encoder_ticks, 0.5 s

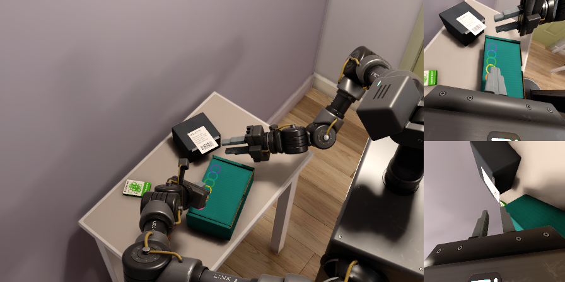R joints 35 52 -99 110 49 -29 -32, 518 -249 112, 90 29 -32, -36 8 -93, 26. L joints 82 13 -116 85 -20 13 -107, 521 -68 152, -7 -71 -70, -100 5 4, 0. Torso joints 784. Base. Camera 125 661 1558, 25 -51 -82, -90 -43 -1
2451,2637,920,3303,2610,1719,1680,26,2986,2198,729,3013,1824,2192,830,0,784,0,0,2048

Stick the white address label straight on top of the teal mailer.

2374,2543,937,3122,2770,1843,1640,26,2986,2198,729,3013,1824,2192,830,0,784,0,0,2048
